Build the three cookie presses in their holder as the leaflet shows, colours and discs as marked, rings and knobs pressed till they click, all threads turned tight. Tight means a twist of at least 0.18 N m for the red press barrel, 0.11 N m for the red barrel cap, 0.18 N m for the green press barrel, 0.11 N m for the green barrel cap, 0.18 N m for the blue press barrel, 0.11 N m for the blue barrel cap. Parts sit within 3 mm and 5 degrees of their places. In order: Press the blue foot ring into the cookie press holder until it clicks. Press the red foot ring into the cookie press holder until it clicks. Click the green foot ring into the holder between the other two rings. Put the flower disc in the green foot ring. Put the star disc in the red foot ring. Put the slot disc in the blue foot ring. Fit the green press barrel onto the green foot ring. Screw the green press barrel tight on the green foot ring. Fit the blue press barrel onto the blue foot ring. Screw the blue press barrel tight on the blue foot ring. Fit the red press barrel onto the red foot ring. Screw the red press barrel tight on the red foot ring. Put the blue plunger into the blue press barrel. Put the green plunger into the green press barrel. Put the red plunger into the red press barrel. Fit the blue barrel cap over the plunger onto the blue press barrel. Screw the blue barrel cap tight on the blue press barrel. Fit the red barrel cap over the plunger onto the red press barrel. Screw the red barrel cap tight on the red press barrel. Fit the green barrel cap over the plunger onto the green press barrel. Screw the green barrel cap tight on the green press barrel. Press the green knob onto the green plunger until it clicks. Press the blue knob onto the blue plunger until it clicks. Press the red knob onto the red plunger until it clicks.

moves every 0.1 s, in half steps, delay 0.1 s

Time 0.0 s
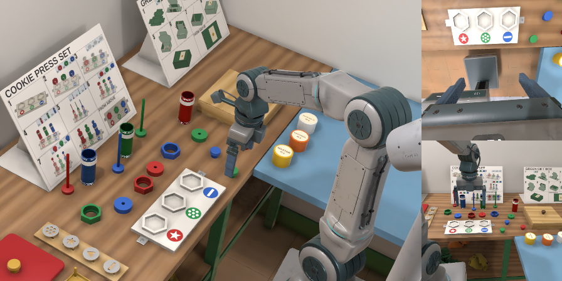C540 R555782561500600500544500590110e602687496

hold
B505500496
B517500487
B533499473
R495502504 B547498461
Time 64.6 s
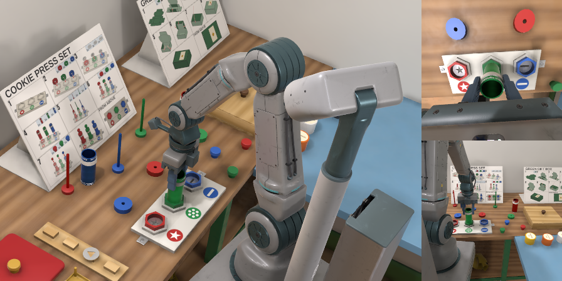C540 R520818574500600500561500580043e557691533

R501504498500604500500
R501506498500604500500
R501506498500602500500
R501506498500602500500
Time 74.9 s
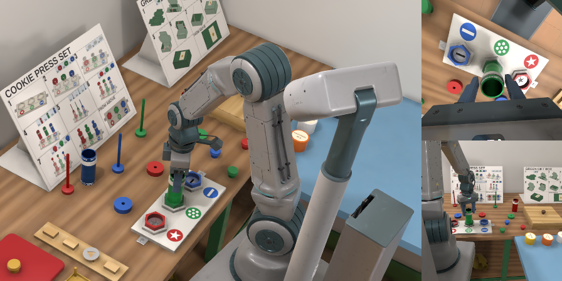C540 R521818574501600500507500400053e551691528

R498500499500402500500
R500500500500402500500
R500500500500400500500
R500500500498402499500
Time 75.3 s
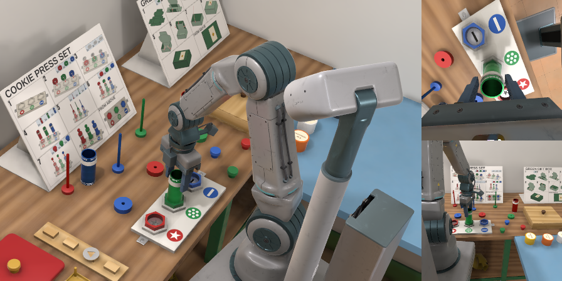C540 R521818574500600501575500434053e554691530

R500500500498402499500
R500500500500402500500
R500500500500400500500
R500500500500402500500
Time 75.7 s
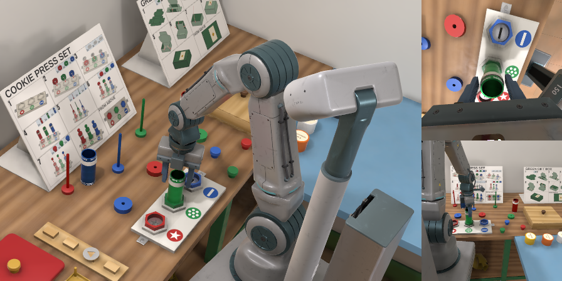C540 R521818574500600500600500498053e555691531

R500500500500402500500
R500500500500402500500
R502500501500400500500
R500500500500402500500
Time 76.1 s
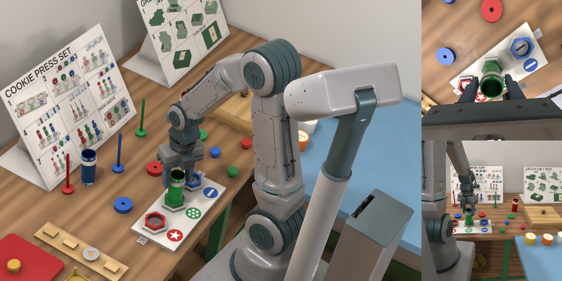C540 R520818574500600500578500563053e557691533

R500500500500402500500
R500500500501402498500
R500500500501400498500
R500500500498400499500
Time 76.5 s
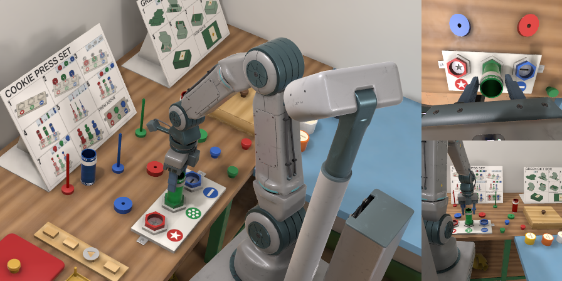C540 R521818574500600500519500598053e558691534

R500500500498402499500
R500500500500402500500
R500500500500402500500
R500500500500402500500
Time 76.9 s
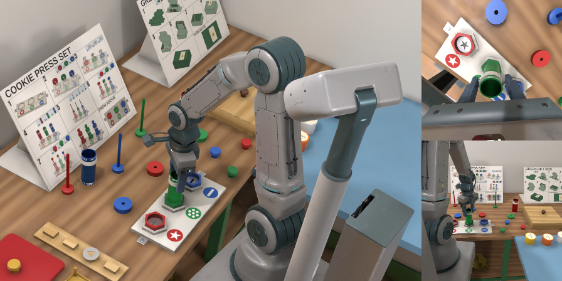C540 R521818574500600499452501588053e559691535

R500500500500402500500
R500500500500402500500
R502500501500402500500
R502500501500400500500
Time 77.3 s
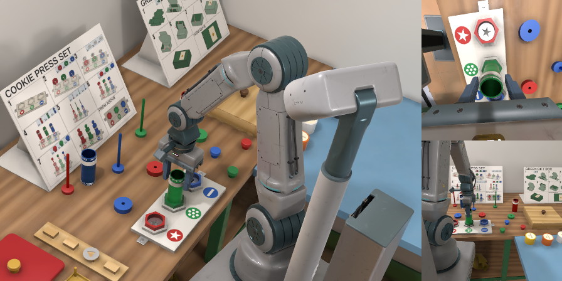C540 R521818574501600499407501536053e560691537

R500500500500422500500
R500500500500460500500
hold
hold
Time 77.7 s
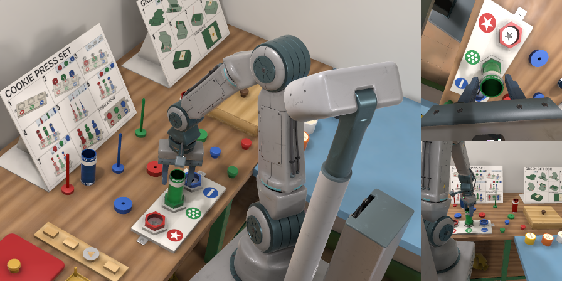C540 R521818574501600500400501493053e561691537

R500500500500500500479
hold
hold
hold
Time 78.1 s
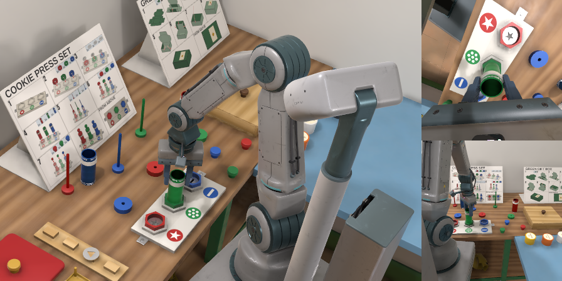C540 R521818574501600500400501493043e561691537

R500504500
R500506500
R500508500
hold
R500506500500508500500
R500506500500540500500
R500504500500576500500
R500504500502598501500
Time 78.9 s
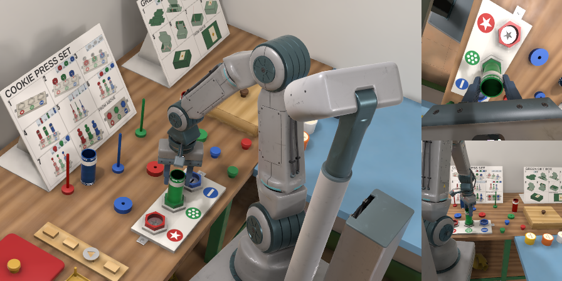C540 R521818574501600500401501510043e561691537

R500506500502602501500
R500506500502604501500
R500504500500604500500
R500504500500604500500
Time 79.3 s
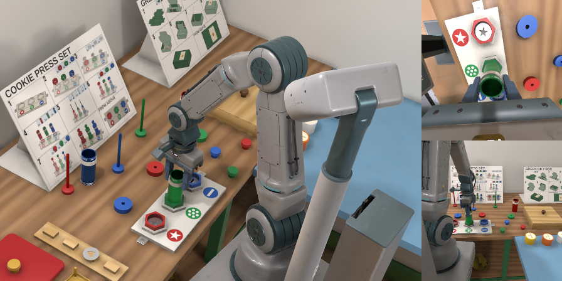C540 R521819574501600500425501566043e559691536

R499504502502602501500
R499506502502602501500
R499506502502604501500
R499504502502604501500
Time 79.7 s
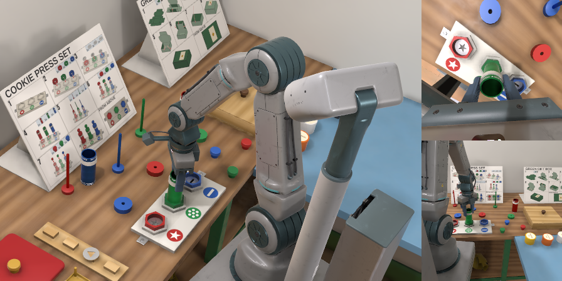C540 R521819574501600499487501599043e558691534

R499504502502604501500
R499504502501604498500
R500504500501602498500
R500504500500602500500
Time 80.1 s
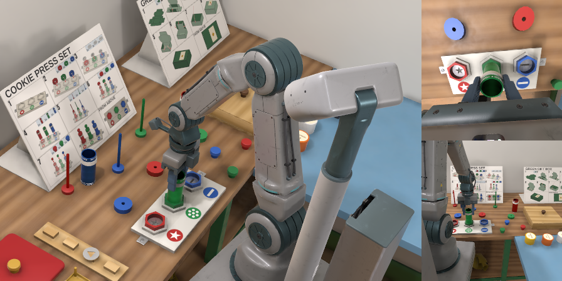C540 R521819573501600499556500583043e556691533

R499504502502604501500
R499506502503604499500
R500506500503604499500
R500504500500602500500
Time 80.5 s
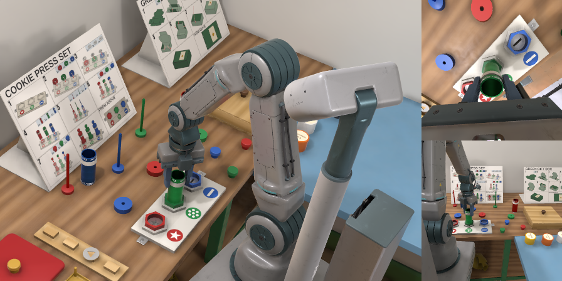C540 R521819573501600499597500526043e555691532

R500504500500602500500
R500506500500604500500
R502506501502604501500
R502506501503604499500
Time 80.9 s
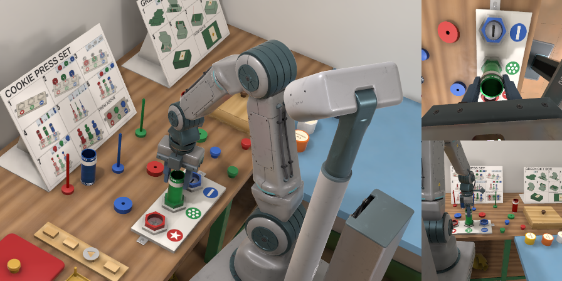C540 R521819573500600499590499456043e553691530

R502504501503602499500
R502504501500602500500
R502506501500604500500
R501506498502604501500
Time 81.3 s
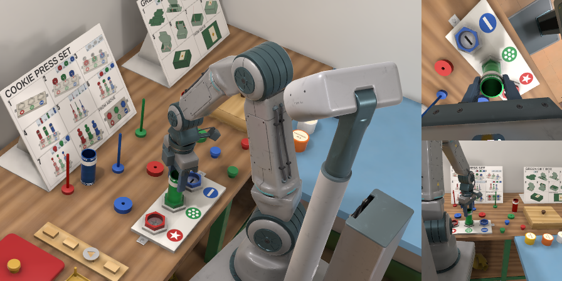C540 R520819573500600499531499405043e551692528

R501506498502586501500
R501506498500548500500
hold
hold
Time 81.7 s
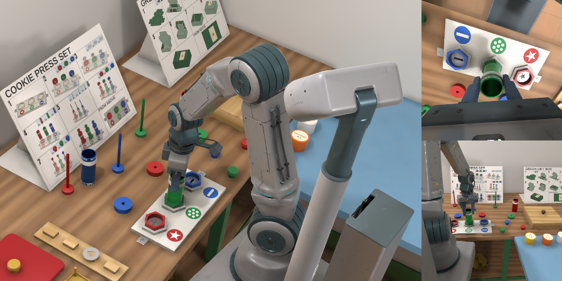C540 R520819574500600500485500401044e550692527

R501504498500514500500
R501504498500524500500
R501504498500520500500
hold
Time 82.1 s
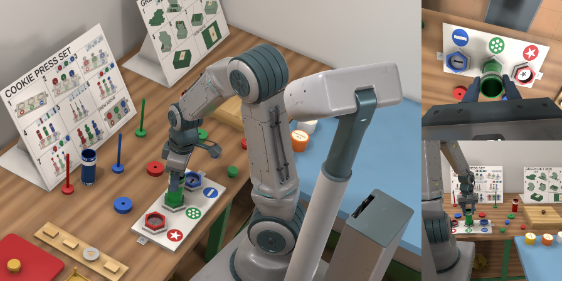C540 R520819574500600500476500403044e549692527

hold
R501502498499518497500
R501502498498532499500
R501502498500528500500
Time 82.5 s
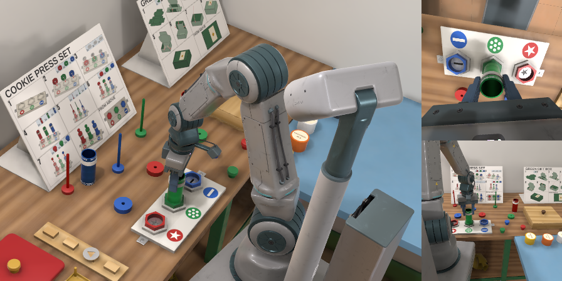C540 R520819574500600500470500405043e549692527

hold
hold
hold
R501502498500504500513
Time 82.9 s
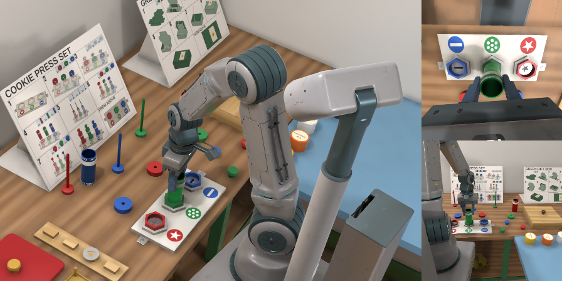C540 R520819574500600500461500408043e548692526

hold
hold
hold
R500494500
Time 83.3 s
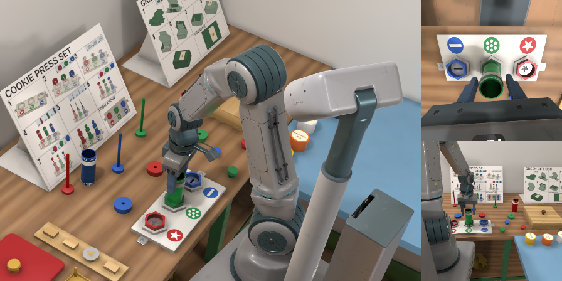C540 R520820573500600500459500409056e548692526

R502484501
R502466501
R500446500
R486434503500490500500
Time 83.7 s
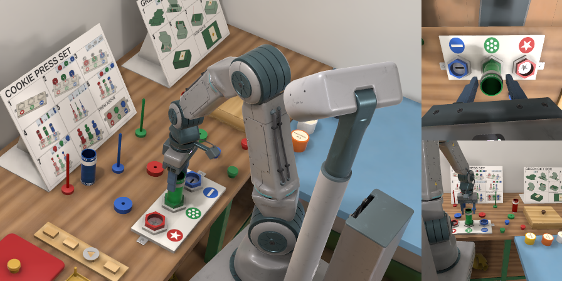C540 R521816573500600500459500409056e551691525

R462432512500472500500
R430446522501446498507
R399466533501420498500
R383488535499404497505
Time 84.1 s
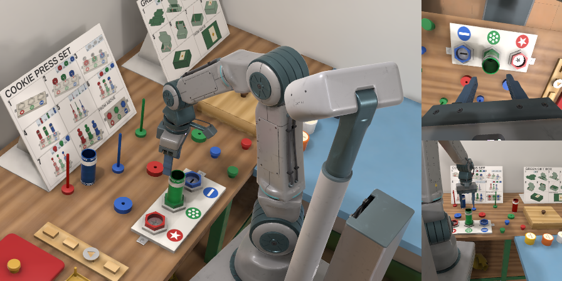C540 R514803576500600500477500403063e557689523

R382502537498398499500
R387510537500396500500
R387518537500396500500
R382528537500400500500
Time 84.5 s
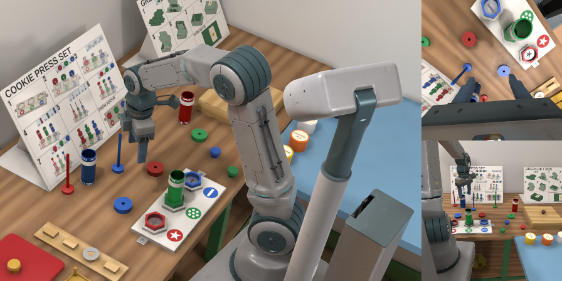C540 R490802583501600500545500411068e539696529

R378538537500410500500
R397540533499434502500
R427536524499464502500
R460522513501488503500
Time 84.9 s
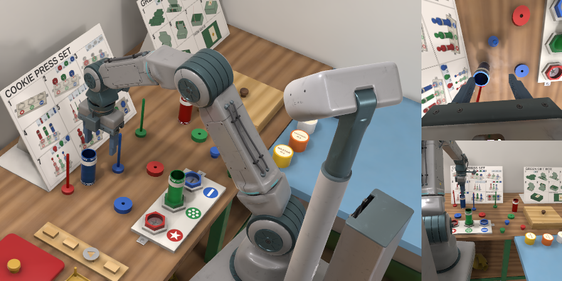C540 R465810590501600500590499457068e521709540

R485510505
hold
hold
hold
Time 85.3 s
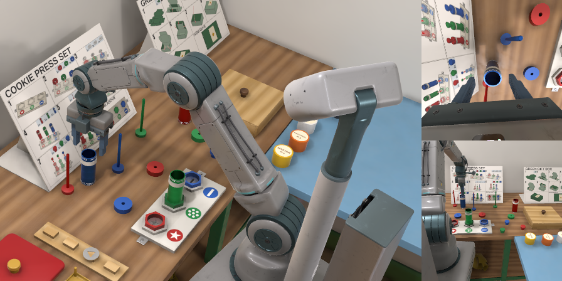C540 R462812591500600500591500459068e519711541

R499506497500488500500
R500512496500476500500
R500524494500474500500
R502532494500480500494
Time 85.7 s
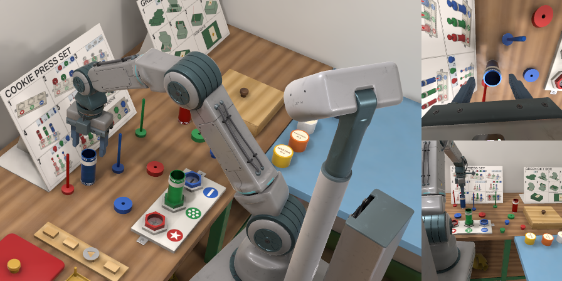C540 R461814591500600500595500469068e519711542

R502538496
R500536500500496500492
R500530500
R500522500
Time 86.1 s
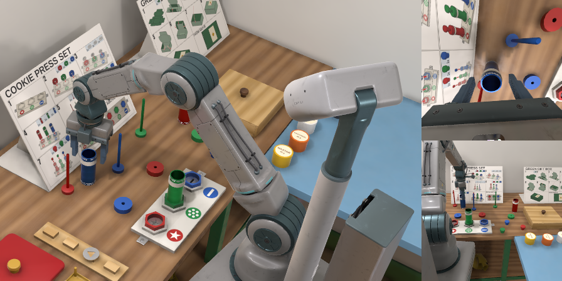C540 R461820590500600500597500475068e518713543

R500512500
hold
hold
R500500500500500500479
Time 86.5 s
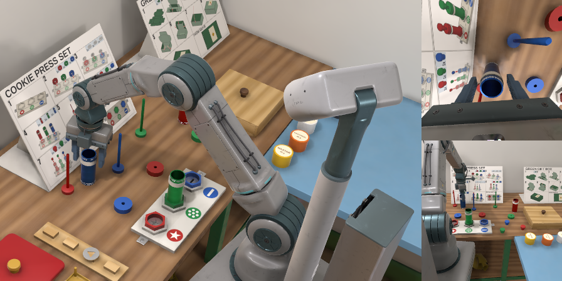C540 R461823590500600500597500475060e517714544

hold
hold
hold
R500500500500500500493
R500500500500500500504
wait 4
R500490500
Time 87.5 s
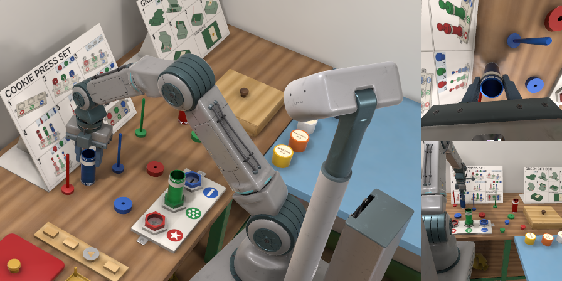C540 R461823590500600500597500475044e516714544

R504478500500498500500
R520458498500488500500
R543444496500472500500
R569432496500448500500
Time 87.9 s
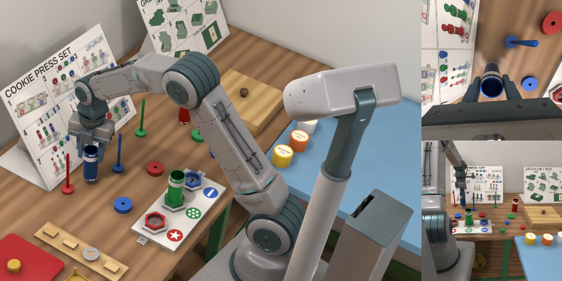C540 R464818590500600501598500481044e519712543

R587430500498426499500
R596438504498414499500
R597450506499408497500
R596464508501406498500
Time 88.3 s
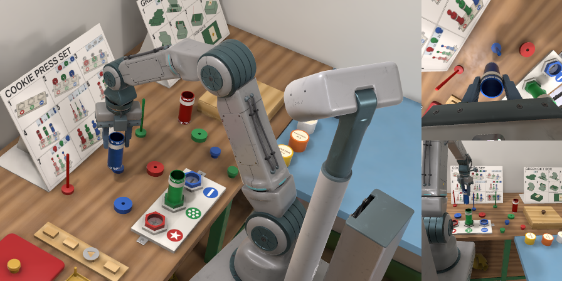C540 R481805590499600500595501532044e535700541

R595474507501404498500
R596484510498404499500
R600494510498406499500
R606506512499406497500
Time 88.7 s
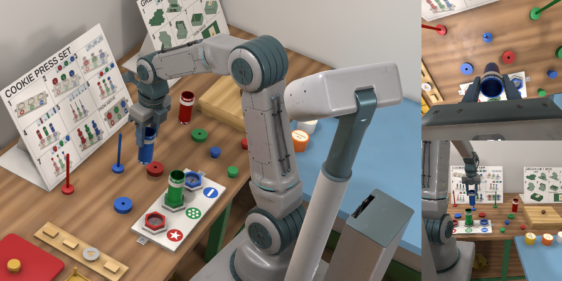C540 R503800592499600500547501588044e554693538

R609520509501406498500
R609538509500414500500
R604550507500430500500
R578548505501458498500
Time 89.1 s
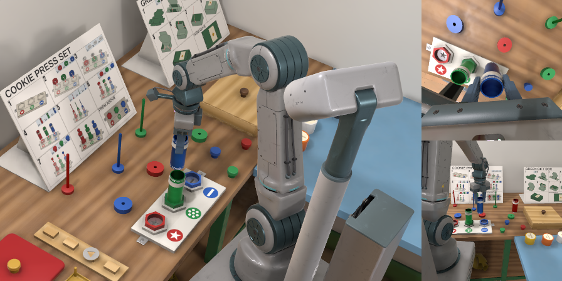C540 R523805594499600499494501600044e560691537

R548536501501482498500
R520518498
hold
R502500501
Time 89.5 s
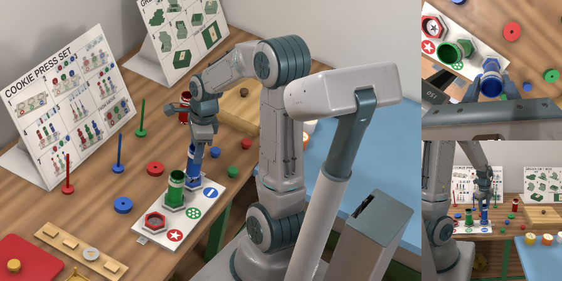C540 R532812594500600500481500598044e562692539

hold
hold
R500504500
R500510500499500502500
